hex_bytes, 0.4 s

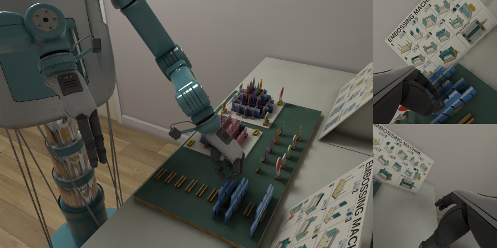R -194 381 504, 0 100 0, 48 0 -88, 96, tips 15 -12 123, 21 106 124, 4 106 125. L 87 598 630, 0 100 0, -86 0 51, 0, tips 15 -36 124, 16 -58 125, 7 -43 74. Base. Camera 710, -1 56 83, 100 3 0

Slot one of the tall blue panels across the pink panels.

8008008008008008000008008008008008008008008008007FE8068187F6806802FE5800800800800800800800800800800800800
